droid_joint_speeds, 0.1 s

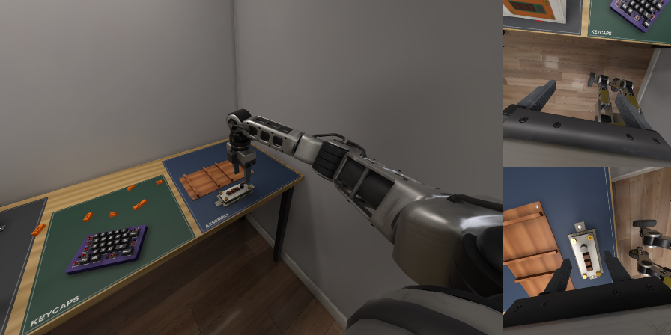R joints 72 31 -65 63 -111 97 109, 568 -245 912, 0 0 -100, -99 -14 0, 60. L joints 0 115 17 129 -60 87 -139, 297 312 1081, 0 0 -100, 0 -100 0, 110. Torso joints 411. Base. Head -29 36. Camera 117 -42 1301, 71 -39 -58, -48 -88 0

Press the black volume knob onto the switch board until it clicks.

[0.07, 0.19, 0.10, 0.60, 0.15, 0.32, 0.37, 0.45, -0.01, 0.00, 0.00, -0.01, 0.00, 0.00, -0.01, 0.00, 0.000, 0.000, 0.000, 0.00, 0.00, 0.00]
